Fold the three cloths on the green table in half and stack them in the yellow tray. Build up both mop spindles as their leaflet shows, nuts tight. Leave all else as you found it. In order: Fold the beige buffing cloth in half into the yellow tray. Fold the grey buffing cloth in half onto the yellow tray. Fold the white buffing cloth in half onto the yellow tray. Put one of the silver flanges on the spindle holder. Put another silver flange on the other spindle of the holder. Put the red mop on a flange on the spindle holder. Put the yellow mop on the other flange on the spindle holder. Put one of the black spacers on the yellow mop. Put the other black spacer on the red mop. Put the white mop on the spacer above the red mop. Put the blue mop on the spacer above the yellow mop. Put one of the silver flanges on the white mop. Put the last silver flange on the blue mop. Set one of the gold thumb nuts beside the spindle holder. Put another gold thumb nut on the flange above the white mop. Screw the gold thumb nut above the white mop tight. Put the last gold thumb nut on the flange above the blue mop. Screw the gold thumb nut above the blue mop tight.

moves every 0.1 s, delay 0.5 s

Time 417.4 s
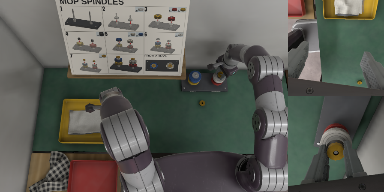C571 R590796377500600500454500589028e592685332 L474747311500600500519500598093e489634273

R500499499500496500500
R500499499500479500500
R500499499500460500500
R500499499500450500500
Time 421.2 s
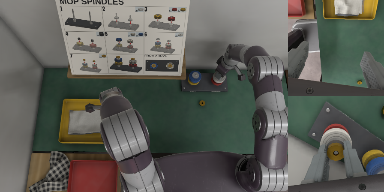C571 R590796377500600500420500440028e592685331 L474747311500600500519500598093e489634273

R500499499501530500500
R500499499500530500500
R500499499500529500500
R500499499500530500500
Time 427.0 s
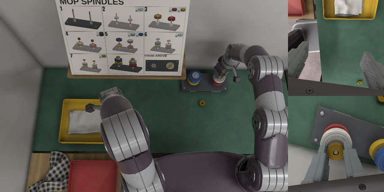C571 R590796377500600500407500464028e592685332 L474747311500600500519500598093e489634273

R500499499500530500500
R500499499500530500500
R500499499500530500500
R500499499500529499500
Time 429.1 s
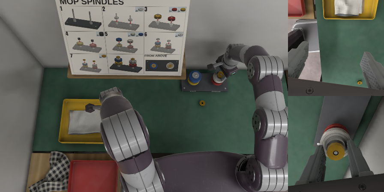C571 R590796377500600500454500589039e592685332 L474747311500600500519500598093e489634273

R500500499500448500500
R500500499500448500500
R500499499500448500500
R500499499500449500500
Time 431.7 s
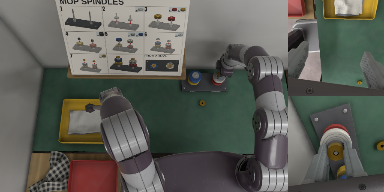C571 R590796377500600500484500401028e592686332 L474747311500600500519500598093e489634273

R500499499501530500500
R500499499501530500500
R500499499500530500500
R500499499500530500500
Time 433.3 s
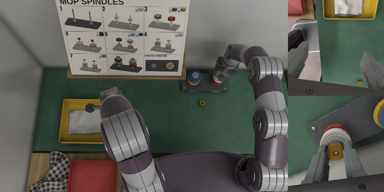C571 R590796377500600500408500538028e592686331 L474747311500600500519500598093e489634273

R500499499500484500500
hold
hold
hold
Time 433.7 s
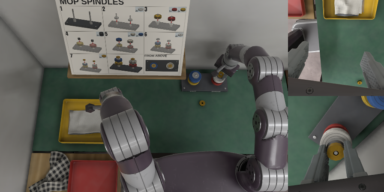C571 R590796377500600500432500573030e592686331 L474747311500600500519500598093e489634273

R500499499500502500500
R500499499500504500500
R500499499500505500500
R500499499500506500500
R500499499500505500500
R500499499500504500500
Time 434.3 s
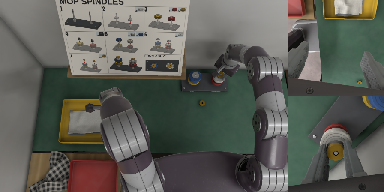C571 R590796377500600500422500563028e592686331 L474747311500600500519500598093e489634273

hold
R500499499500503500500
hold
R500499499501503500500
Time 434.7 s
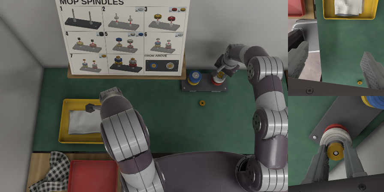C571 R590796377500600500426500567029e592686331 L474747311500600500519500598093e489634273

R500499499501504500500
R500499499500505500500
R500499499500506500500
R500499499500506500500
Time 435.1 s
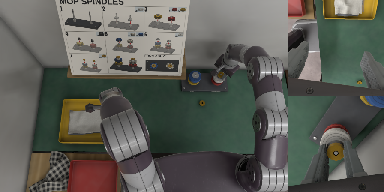C571 R590796377500600500427500569029e592686331 L474747311500600500519500598093e489634273

R500499499500506500500
R500499499500506500500
R500499499500505500500
R500499499500505500500
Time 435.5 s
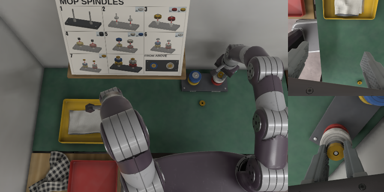C571 R590796377500600500430500572029e592686331 L474747311500600500519500598093e489634273

R500499499500506500500
R500499499500506500500
R500499499500505500500
R500499499500505500500
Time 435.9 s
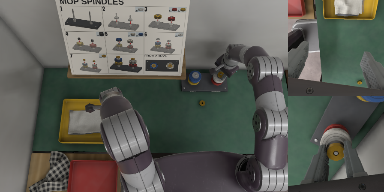C571 R590796377500600500437500577029e592686331 L474747311500600500519500598093e489634273

R500499499500505500500
R500499499500505500500
R500499499500505500500
R500499499500506500500
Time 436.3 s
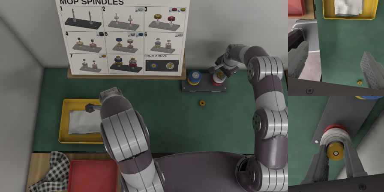C571 R590796377500600500442500581029e592686331 L474747311500600500519500598093e489634273

R500499499501506500500
R500499499501505500500
R500499499500505500500
R501499499500505500500
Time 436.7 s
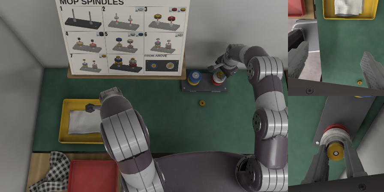C571 R590796377500600500448500585029e592686331 L474747311500600500519500598093e489634273

R501499500500505500500
R501499500500505500500
R500499499500505500500
R500499499500505500500
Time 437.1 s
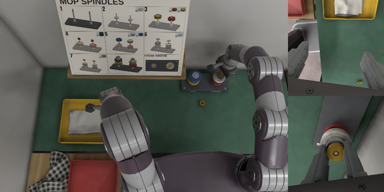C571 R590796377500600500455500589029e592686331 L474747311500600500519500598093e489634273

hold
hold
R500499499500503500500
R500499499500505500500
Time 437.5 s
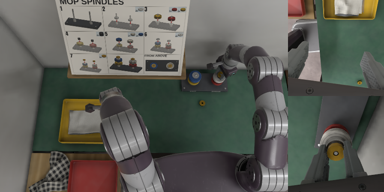C571 R590796377500600500460500592029e592686331 L474747311500600500519500598093e489634273

R500499499500506500500
R500499499500506500500
R500499499500506500500
R500499499500506500500
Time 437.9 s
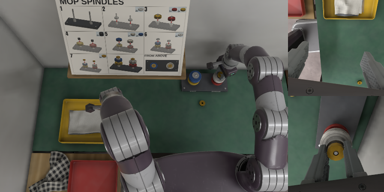C571 R590796377500600500463500593028e592686331 L474747311500600500519500598093e489634273

R500499499500506500500
R500499499501506500500
R500499499501506500500
R501499499500506500500
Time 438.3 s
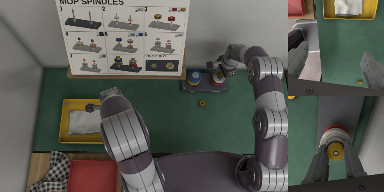C571 R590796377500600500469500595029e592686331 L474747311500600500519500598093e489634273

R501499499500506500500
R501499499500505500500
R500499499500504500500
hold
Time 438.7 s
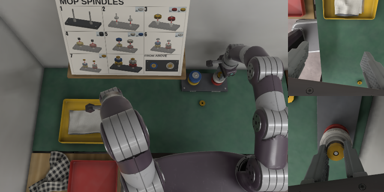C571 R590796377500600500475500597029e592686331 L474747311500600500519500598093e489634273

hold
R500499499500500500513
hold
hold
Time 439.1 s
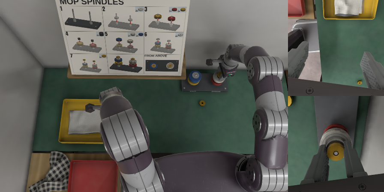C571 R590796377500600500483500599029e592686331 L474747311500600500519500598093e489634273

hold
hold
hold
R500497499
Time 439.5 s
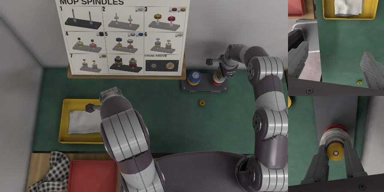C571 R590796377500600500484500599041e592686331 L474747311500600500519500598093e489634273

R500495499500499500500
R500491499500497500500
R500487499500496500500
R499485498500494500500
R498486495500491499500
R496489492500487499500
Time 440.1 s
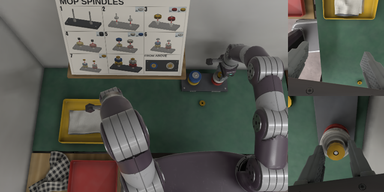C571 R590796377500600500484500599042e592685331 L474747311500600500519500598093e489634273

R494493490500485500500
R492496488500483500500
R491497486500481500500
R491498485500481500500
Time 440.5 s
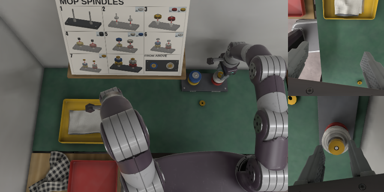C571 R590790376500600500475500597042e591681330 L474747311500600500519500598093e489634273

R491498485499481500500
R491499485499481500500
R491500486500480501500
R491503486500480501500
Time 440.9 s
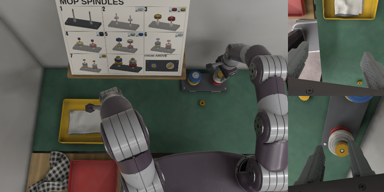C571 R587789372501600501455500589042e590677328 L474747311500600500519500598093e489634273

R491506485499481500500
R491508486500481500500
R491510486500481500500
R492511486500481500500
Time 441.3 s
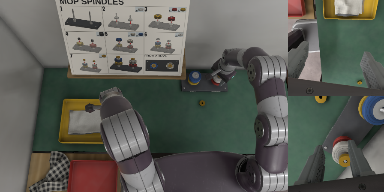C571 R583788366501600500432500573042e587674326 L474747311500600500519500598093e489634273

R492511486500481500500
R491511486500481500500
R491511486500481500500
R492512487500481500500
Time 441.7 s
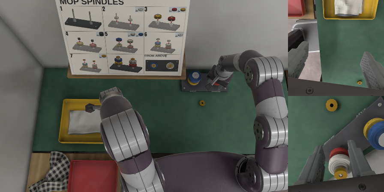C571 R579791361500600500414500551042e585674325 L474747311500600500519500598093e489634273

R492513487500481501500
R493514489500482501500
R494516491500483500500
R496519493500484500500
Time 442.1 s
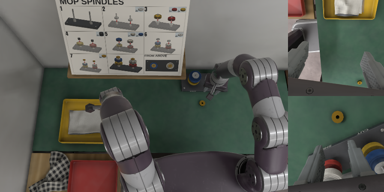C571 R576796355501600500403501525042e582676325 L474747311500600500519500598093e489634273

R497520494500485500500
R498519496500486500500
R498516497500488500500
R499511497500492500500
